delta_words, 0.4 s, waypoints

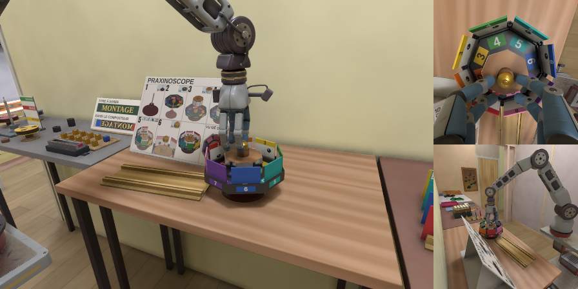R 38 242 615, 1 100 0, -30 0 -96, 35, tips 18 -25 147, 18 26 147, -18 23 146, -18 -23 146. Base. Camera 380, -2 37 93, 100 5 0

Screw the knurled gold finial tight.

R right 2 near 14 ccw 48 close 1t500500500i500499500m500501500r500499500 B500501500
